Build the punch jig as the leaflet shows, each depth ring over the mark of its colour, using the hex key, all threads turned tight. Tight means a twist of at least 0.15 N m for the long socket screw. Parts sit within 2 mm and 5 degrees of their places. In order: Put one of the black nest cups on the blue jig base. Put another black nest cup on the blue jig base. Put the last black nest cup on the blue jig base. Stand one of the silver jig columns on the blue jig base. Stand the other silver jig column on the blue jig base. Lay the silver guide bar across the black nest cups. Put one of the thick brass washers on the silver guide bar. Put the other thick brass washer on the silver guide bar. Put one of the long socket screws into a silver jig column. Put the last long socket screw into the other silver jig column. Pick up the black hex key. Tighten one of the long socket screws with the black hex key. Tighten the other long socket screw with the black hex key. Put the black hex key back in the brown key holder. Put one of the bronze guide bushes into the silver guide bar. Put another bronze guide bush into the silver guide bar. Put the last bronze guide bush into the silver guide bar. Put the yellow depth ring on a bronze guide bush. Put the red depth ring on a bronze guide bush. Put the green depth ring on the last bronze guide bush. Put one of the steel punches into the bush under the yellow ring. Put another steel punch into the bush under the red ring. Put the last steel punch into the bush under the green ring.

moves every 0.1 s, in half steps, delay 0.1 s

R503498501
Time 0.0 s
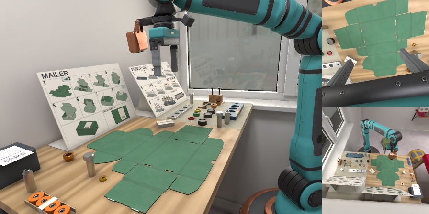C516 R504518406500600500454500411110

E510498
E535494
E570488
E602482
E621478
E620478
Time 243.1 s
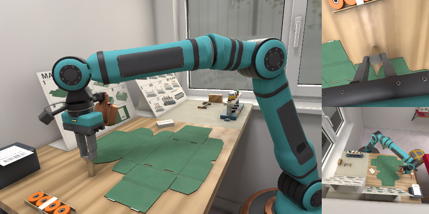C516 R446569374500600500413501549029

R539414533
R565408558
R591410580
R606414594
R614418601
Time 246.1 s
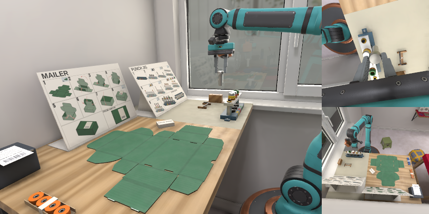C516 R572530487499600499413500549029

R629502616
R616522605
R599546587
R568560560
R542562534
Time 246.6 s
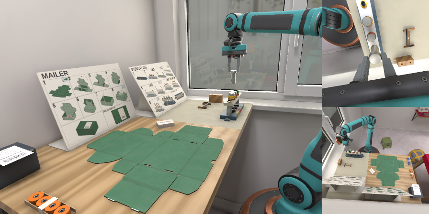C516 R593534507499600499413500549029

R520544516
hold
hold
hold
hold
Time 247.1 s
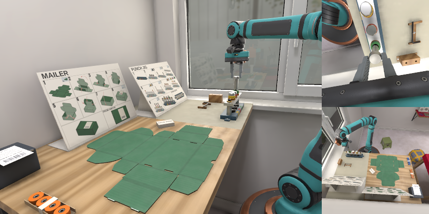C516 R597541510500600500413500549029

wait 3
R500498496
hold
hold
R501498497
hold
hold
R502504499
R503512501
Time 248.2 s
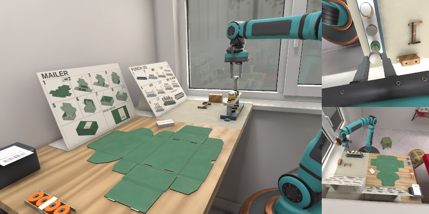C516 R596541510500600500413500549029

R503520501
R503522501
R502524499
R502526499
R501532497
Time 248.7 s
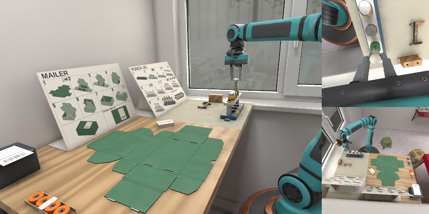C516 R597545510500600500413500549029

R502540499
R502544499
R502546499
R502540499
R501530497
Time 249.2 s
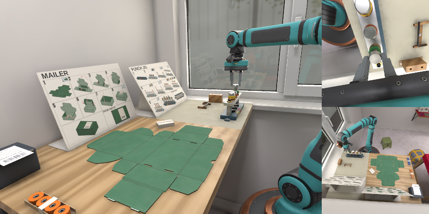C516 R597552510500600499413501549029

hold
hold
R502500499
hold
hold
R502502499498500501515
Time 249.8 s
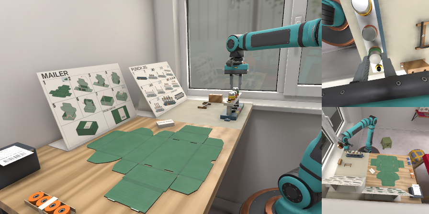C516 R596556510500600500413500549029

hold
hold
hold
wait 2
R502478499
R502458495
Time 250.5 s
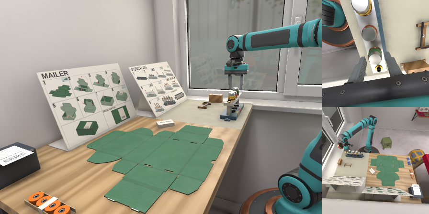C516 R596557510500600499413500549044

R506430478
R509412456
R516402427502500499500
R518400410502502499536
R517414412
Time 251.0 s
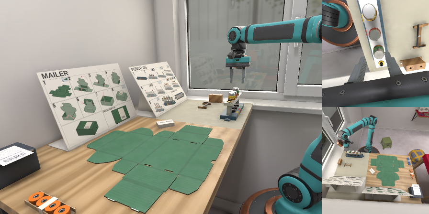C516 R597545505500600499413500549044

R514434428
R509460456
hold
hold
hold
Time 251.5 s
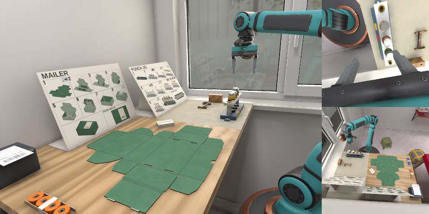C516 R600533493500600500413500550080

R502498499
hold
hold
hold
hold
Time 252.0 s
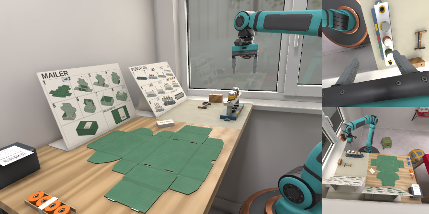C516 R600533493500600500413500550080

hold
hold
hold
hold
hold
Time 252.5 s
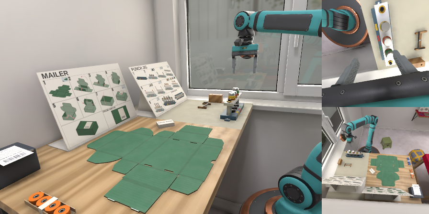C516 R600533493500600500413500550080

done
